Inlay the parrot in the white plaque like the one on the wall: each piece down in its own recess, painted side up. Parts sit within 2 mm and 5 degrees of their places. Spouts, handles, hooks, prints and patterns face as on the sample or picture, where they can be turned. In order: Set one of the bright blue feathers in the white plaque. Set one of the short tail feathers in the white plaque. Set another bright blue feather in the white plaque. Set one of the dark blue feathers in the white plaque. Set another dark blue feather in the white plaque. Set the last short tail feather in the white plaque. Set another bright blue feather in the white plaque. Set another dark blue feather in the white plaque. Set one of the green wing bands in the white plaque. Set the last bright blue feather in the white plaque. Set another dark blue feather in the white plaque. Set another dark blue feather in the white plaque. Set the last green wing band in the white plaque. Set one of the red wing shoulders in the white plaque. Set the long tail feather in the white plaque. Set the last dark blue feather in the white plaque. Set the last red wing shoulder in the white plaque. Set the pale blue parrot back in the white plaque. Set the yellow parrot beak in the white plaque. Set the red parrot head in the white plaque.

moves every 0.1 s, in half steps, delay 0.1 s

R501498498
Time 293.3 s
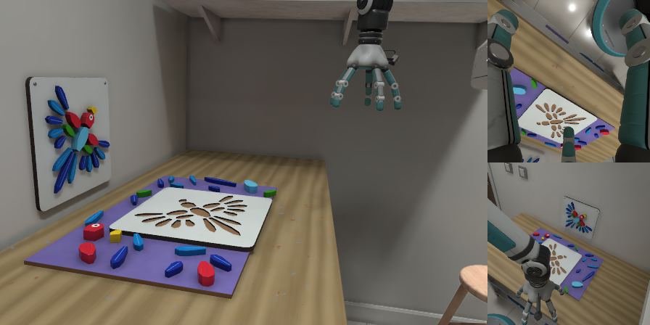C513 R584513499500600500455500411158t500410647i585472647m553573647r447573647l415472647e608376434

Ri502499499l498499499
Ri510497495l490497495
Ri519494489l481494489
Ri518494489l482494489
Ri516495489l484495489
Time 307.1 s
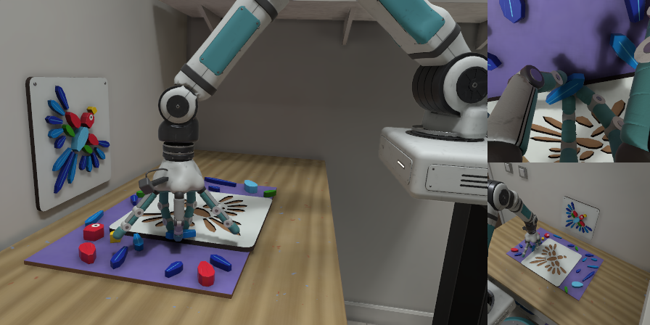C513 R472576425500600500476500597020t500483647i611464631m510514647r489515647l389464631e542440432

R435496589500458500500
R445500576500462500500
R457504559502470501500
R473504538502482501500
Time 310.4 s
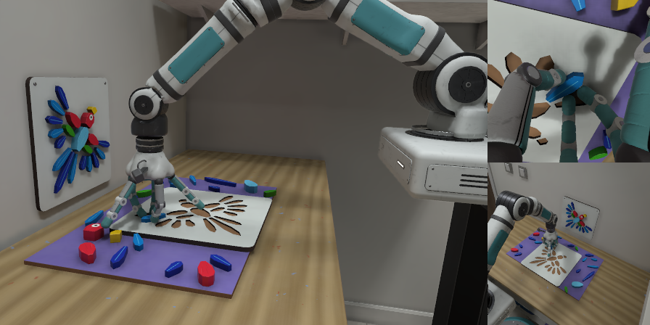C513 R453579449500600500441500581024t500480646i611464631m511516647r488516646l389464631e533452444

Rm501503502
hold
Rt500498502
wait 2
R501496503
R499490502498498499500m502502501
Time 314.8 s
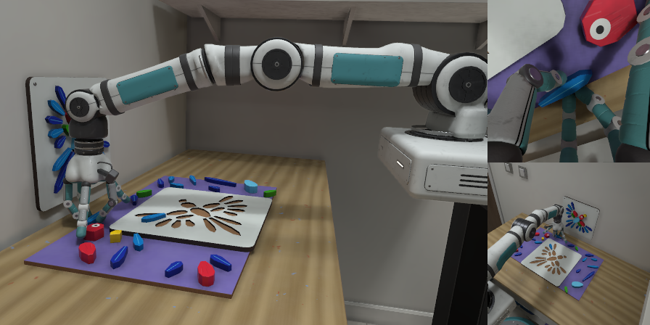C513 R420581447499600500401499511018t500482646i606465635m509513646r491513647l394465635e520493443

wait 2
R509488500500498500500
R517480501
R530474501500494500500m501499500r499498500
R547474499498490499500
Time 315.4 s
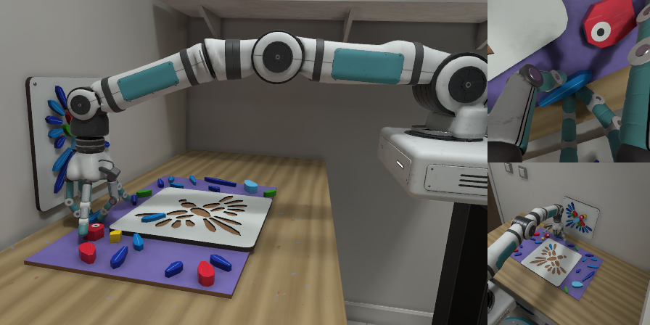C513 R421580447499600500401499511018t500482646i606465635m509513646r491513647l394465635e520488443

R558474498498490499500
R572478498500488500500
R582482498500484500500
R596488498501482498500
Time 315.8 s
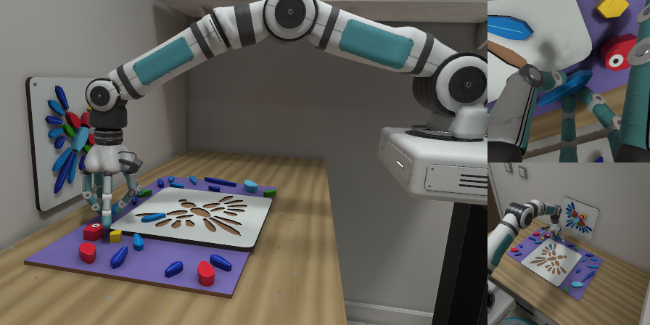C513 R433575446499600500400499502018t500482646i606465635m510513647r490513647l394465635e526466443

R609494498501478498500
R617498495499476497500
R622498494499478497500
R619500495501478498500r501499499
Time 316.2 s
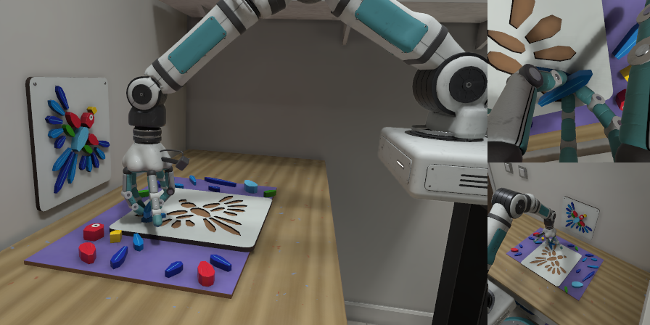C513 R455573445499600500401499486018t500482646i606465635m510513647r490513647l394465635e536447442

R616502496501478498500
R603506497499480497500
R585512497499484497500
R557514500501490498500
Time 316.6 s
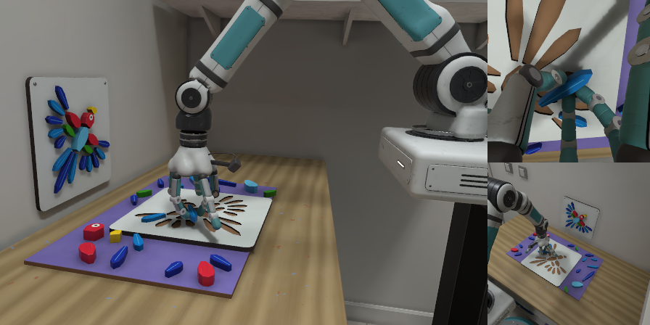C513 R480574444499600500404499471018t500482646i606465635m510513647r491513647l394465635e547434441

R531512499501494498500
R513506500
hold
hold
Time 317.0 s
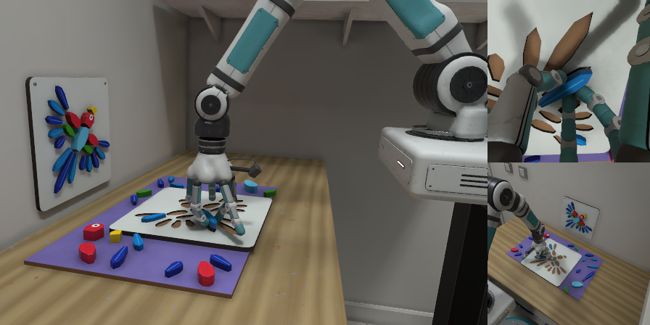C513 R488577443500600500406500465018t500482646i606465635m510513647r491513647l394465635e549432441

hold
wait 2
R499500502
hold
hold
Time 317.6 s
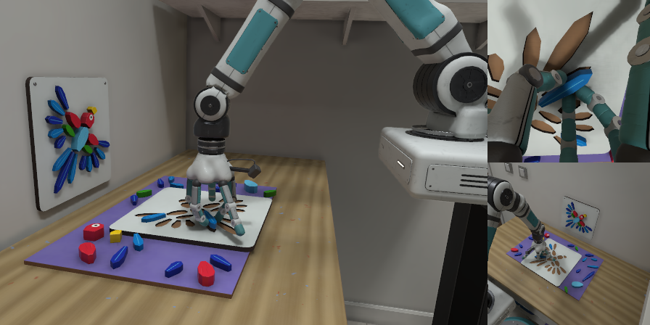C513 R488577443500600500406500465018t500482646i606465635m510513647r491513647l394465635e549433441

hold
R502500501
R502502501
R502504501499500502500
R502504501
R504504502r499500500
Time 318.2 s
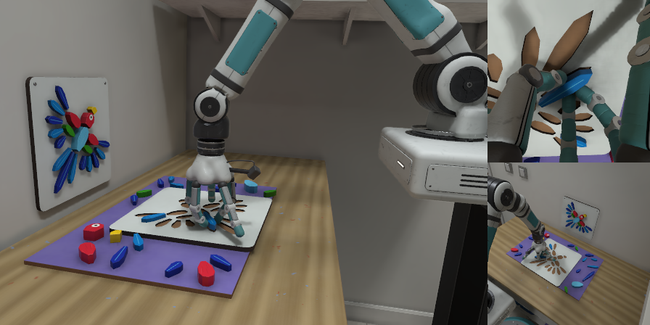C513 R487578443500600500406500465018t500482646i606465635m510513647r491513647l394465635e548433441

R502504501i503499497l496499497
Rt500501500i501500499r500499500l499500499
Rt500499500i501500500m500501500r501500500l500500501
Rm501501500r500501500
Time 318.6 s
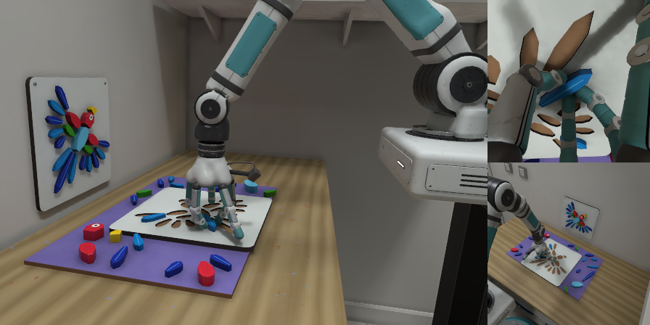C513 R487579443500600500406500466018t500482646i605466636m510513647r490513647l393465635e548433441

Rt500499500l499500499
Ri501500500r499501500
Rt500499500i501500500
Ri499500501
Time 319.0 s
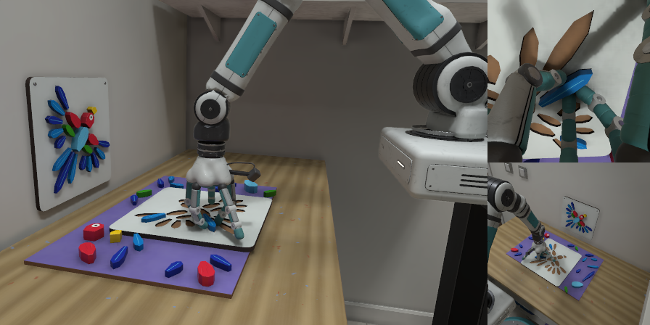C513 R487579443500600500406500466019t500482646i606465635m511514646r490514646l394466635e548434441

Ri500499500
hold
hold
R504500502500502500500t500498500m501502500r499501500
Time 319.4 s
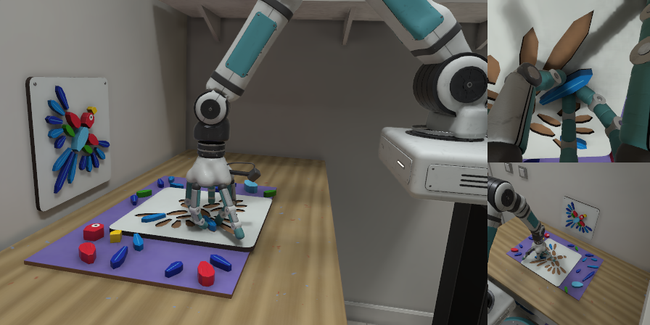C513 R487579443500600500406500466020t500481646i606465635m511514646r490514646l394466635e548434441

R504500502500504500500t500498501m501502501
R503500503r498501501
R503500503t500500501i507499494m500500501r500500501l493498494
R504500502t500504500m497497500r502497500
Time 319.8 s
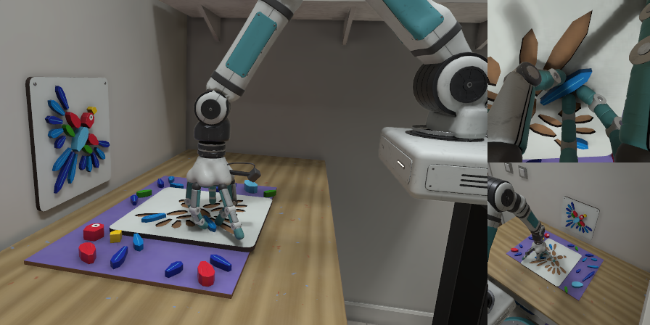C513 R488579443500600500406500467021t500480646i606465635m511514646r489514646l394466635e548433441

Rt500501500i504499496m500501500r499501500
Ri502499498m501502500r499502500
R502500501t500498500i502499498r498503500
Rm502503500
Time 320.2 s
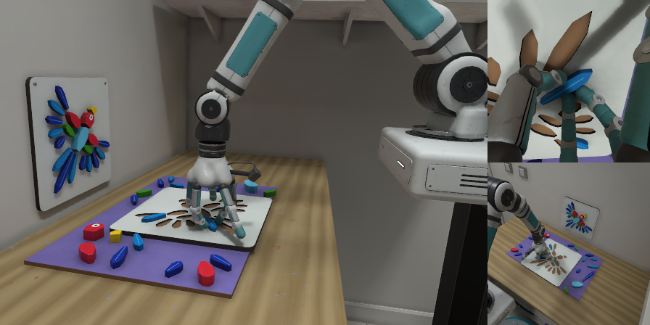C513 R488579443500600500406500467019t500482646i610464632m510514646r490514646l387464629e548433441

hold
hold
Rm500500501
hold
Rm499499500
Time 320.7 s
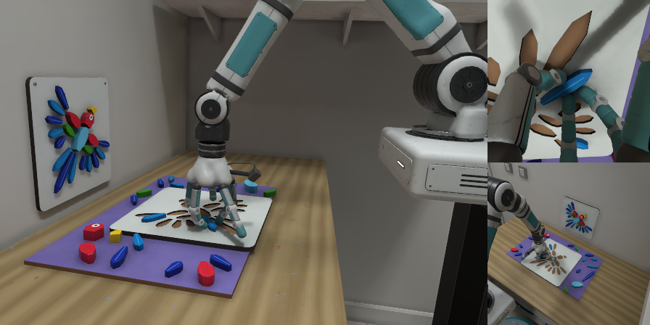C513 R488579443500600500406500467024t500481646i613463629m512516647r488516646l387464629e548433441

hold
Rr500499500
hold
R502500501
R502498501
R502492501
R499486506500504500500
R493482519500514500500
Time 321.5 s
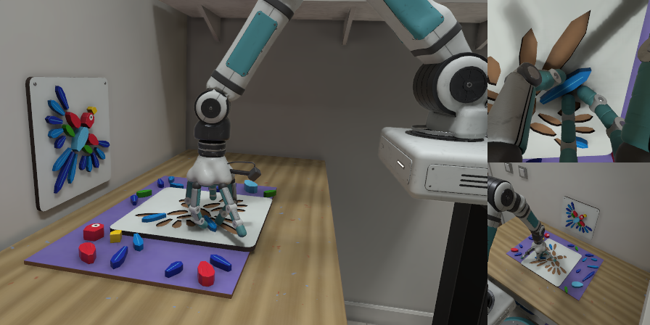C513 R488578443500600500405500467023t500480646i613463629m511516646r488515646l387464629e548433441

R485482537500528500500m501501500r500501500
R473486563499548502500
R466492583500564500500
R460496596500574500500
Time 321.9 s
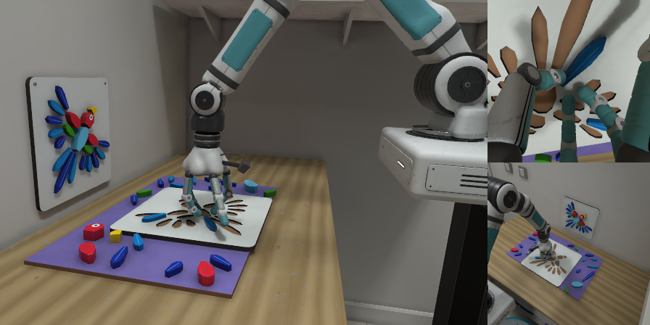C513 R483575453500600500400500495024t500480647i613463629m512516646r488516646l387464629e548433445

R457500602500580500500
R456500605500584500500
R455498607500584500500
R456498605502582501500
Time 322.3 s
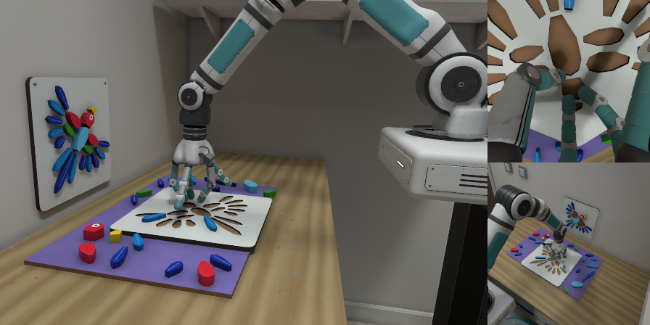C513 R474575476500600499415501553024t500480647i613463629m512517646r488516647l387464629e544439455

R456498605502582501500
R454498604502584501500
R454498604501582503500
R457498602501580503500
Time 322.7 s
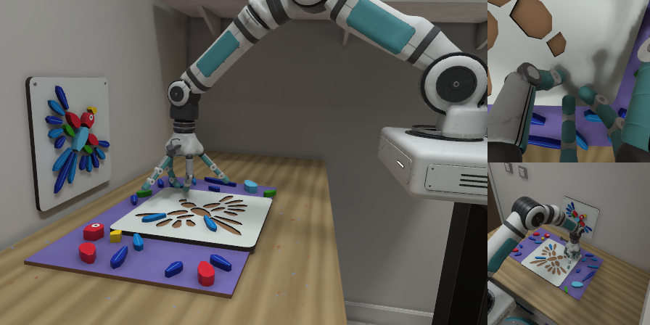C513 R464575499500600500463500593024t500480647i613463629m512517646r488516647l387464629e540449466

R462500592500574500500
R467506575500562500500
R477510553502544501500
R488508530502524501500
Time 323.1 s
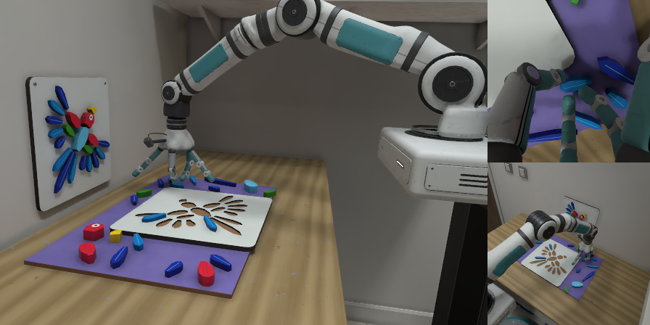C513 R456576517500600499514501599024t500480647i613463629m512517646r488516647l387464629e536463476

R496504514502510501500
R500502504502504501500
hold
hold
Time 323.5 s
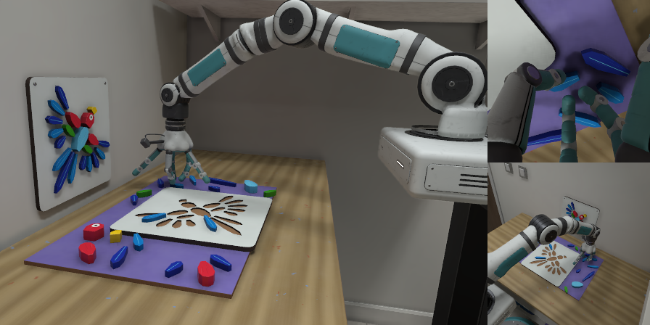C513 R454578520500600500522500598024t500480647i613463629m512517646r488516647l387464629e535468478

hold
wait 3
R502498496
hold
hold
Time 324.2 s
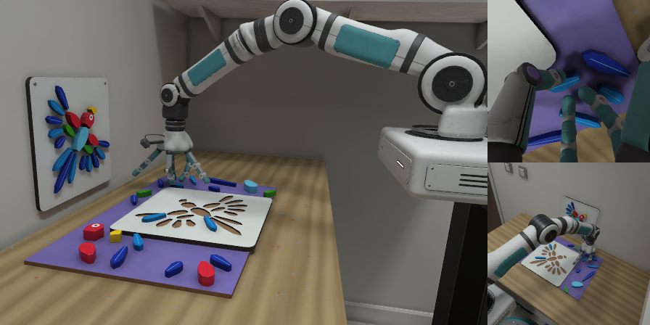C513 R454578520500600500521500598024t500480647i613463629m512517646r488516647l387464629e535468478

hold
R502500501
R502504501
R504510502499498502500
R502514501
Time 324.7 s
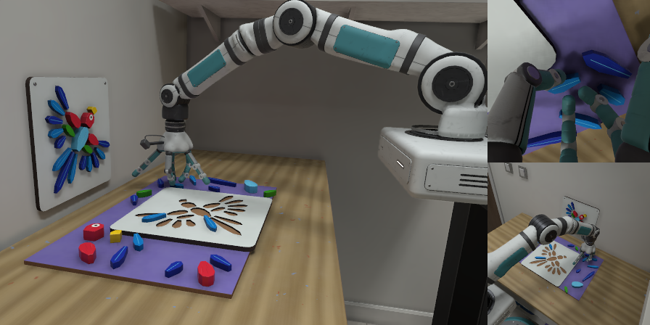C513 R454578520500600500521500598024t500480647i613463629m512517646r488516647l387464629e535468478

R503512499
R503508499
hold
hold
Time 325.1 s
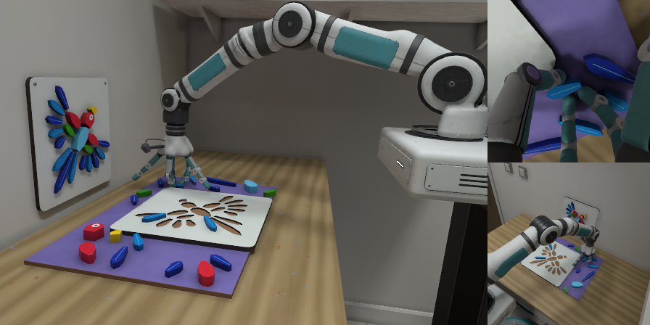C513 R454581520500600500520500598024t500480647i613463629m512517646r488516647l387464629e534469478

Rt500502500m499499500r501499500
Rt500505500m497496500r503496500
hold
Rt500505500m497496500r503496500
Rt500501499m499499499r501499499
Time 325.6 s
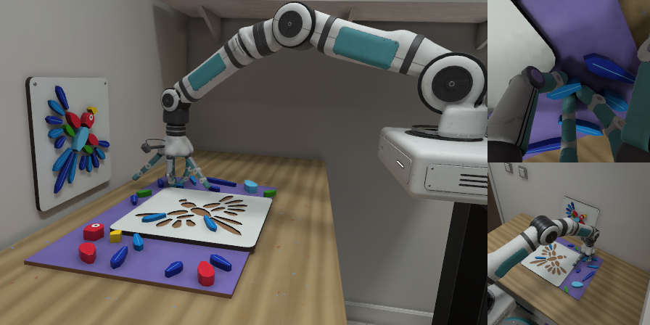C513 R454581520499600500520500598018t500484647i613463629m510514647r490514647l387464629e534469478

Rt500502499i498501501r501498499l501500501
Ri498501502m500499499l502500501
Ri498501502r500498499l502500502
Ri497501502
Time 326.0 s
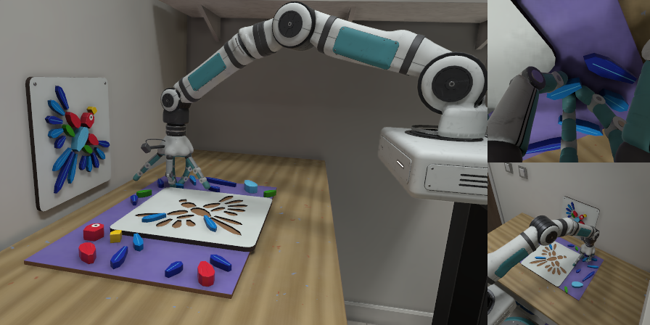C513 R454581520499600500520500598017t500484647i612464630m510514646r491514647l389464631e534469478

Rl502501502
Ri498501502l501501501
hold
R504492495l501500501
R511484490
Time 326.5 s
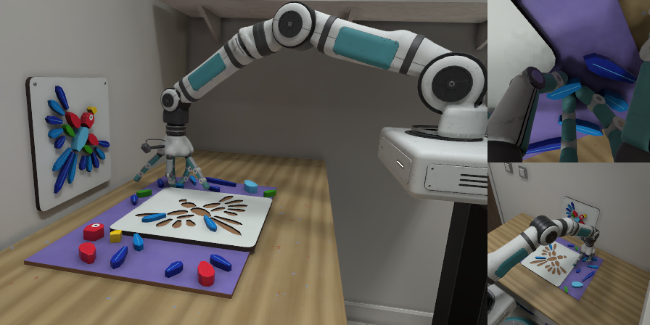C513 R454581520499600500520500598017t500484647i609465633m510514647r490514647l390465632e534469478

R528476473500496500500
R544474457500494500500l499500499
R560478437500492500500
R573486424500490500500
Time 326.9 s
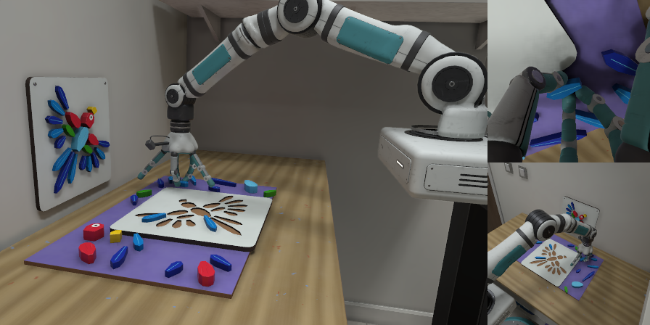C513 R460577515499600500518500598017t500484647i608465633m510514647r490514647l391464633e537460475

R580492418501490498500
R582496417499490497500
R582498417498490499500
R584498418498490499500
